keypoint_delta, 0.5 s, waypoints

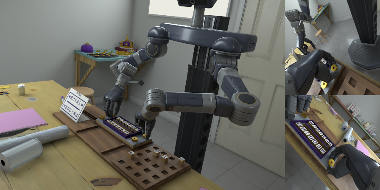R -96 480 1099, -3 100 -5, -52 -6 -85, 28, tips 14 25 124, 24 69 125, 6 69 125, -10 40 65, -21 40 59. L 66 478 914, -1 100 6, 18 6 -98, 25, tips 16 -27 124, 24 -66 125, 7 -68 125, -10 -43 56, -22 -42 51. Base. Camera 530, 3 32 95, 99 -10 0

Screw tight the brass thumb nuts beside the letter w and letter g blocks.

R497499501483500498530501500t501503500i499499500m500498499r500500500l500499501 L505500502508499512477500480t499496500i500503500m500505501r500503511l501503509 B500500500
